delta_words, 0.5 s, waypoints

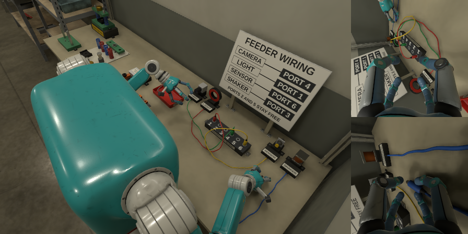R 375 880 423, 64 63 44, -77 55 33, 35, tips 0 -26 123, 23 0 122, 0 23 123, -25 0 123. L 55 715 759, 74 58 -35, -67 59 -45, 56, tips 0 35 123, 34 0 123, 0 -34 123, -34 0 123. Base. Camera 902, 0 75 66, 100 -1 0

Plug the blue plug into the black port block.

R left 3 down 5 near 1 tipaway 0 close 12t500509500i498500500m500497501r510500500 L right 1 tipaway 0 close 1t500501500i500500500m500500500r500500500
